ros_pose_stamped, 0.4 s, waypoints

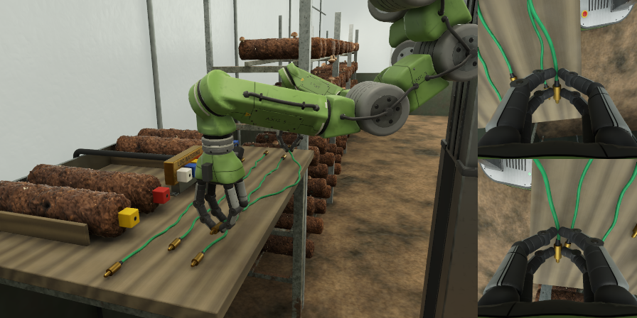R 392 -330 57, 0 4 -100, 98 20 0, 0, tips 19 -7 147, 18 9 148, -18 12 146, -18 -11 146. L 391 339 70, 0 -3 -100, -98 18 0, 1, tips 18 7 147, 18 -10 147, -18 -12 146, -18 11 145. Base. Camera 126 979 400, 32 -91 -28, -94 -33 -3
right_pose: {position: {x: 0.3924, y: -0.3297, z: 0.0575}, orientation: {x: -0.632, y: -0.775, z: -0.014, w: 0.014}}
right_gripper: {position: 0.0000}
right_thumb: {thumb_x: 0.0187, thumb_y: -0.0067, thumb_z: 0.1469}
right_index: {index_x: 0.0184, index_y: 0.0092, index_z: 0.1476}
right_middle: {middle_x: -0.0184, middle_y: 0.0121, middle_z: 0.1459}
right_ring: {ring_x: -0.0184, ring_y: -0.0109, ring_z: 0.1455}
left_pose: {position: {x: 0.3914, y: 0.3388, z: 0.0702}, orientation: {x: 0.639, y: -0.769, z: 0.011, w: 0.013}}
left_gripper: {position: 0.0011}
left_thumb: {thumb_x: 0.0184, thumb_y: 0.0074, thumb_z: 0.1465}
left_index: {index_x: 0.0184, index_y: -0.0097, index_z: 0.1471}
left_middle: {middle_x: -0.0184, middle_y: -0.0116, middle_z: 0.1456}
left_ring: {ring_x: -0.0184, ring_y: 0.0114, ring_z: 0.1453}
base: {forward: 0.0000, left: 0.0000, turn_left: 0.000}

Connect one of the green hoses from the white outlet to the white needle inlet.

right_pose: {position: {x: 0.4246, y: -0.2923, z: 0.0622}, orientation: {x: -0.450, y: -0.893, z: -0.012, w: 0.023}}
right_gripper: {position: 0.0001}
right_thumb: {thumb_x: 0.0185, thumb_y: 0.0363, thumb_z: 0.1107}
right_index: {index_x: 0.0184, index_y: -0.0468, index_z: 0.0903}
right_middle: {middle_x: -0.0184, middle_y: -0.0418, middle_z: 0.0957}
right_ring: {ring_x: -0.0184, ring_y: 0.0409, ring_z: 0.0964}
left_pose: {position: {x: 0.4243, y: 0.2596, z: 0.0741}, orientation: {x: 0.451, y: -0.892, z: 0.007, w: 0.017}}
left_gripper: {position: 0.0004}
left_thumb: {thumb_x: 0.0184, thumb_y: -0.0344, thumb_z: 0.1116}
left_index: {index_x: 0.0184, index_y: 0.0454, index_z: 0.0919}
left_middle: {middle_x: -0.0184, middle_y: 0.0401, middle_z: 0.0974}
left_ring: {ring_x: -0.0184, ring_y: -0.0397, ring_z: 0.0972}
base: {forward: -0.0001, left: -0.0001, turn_left: 0.000}
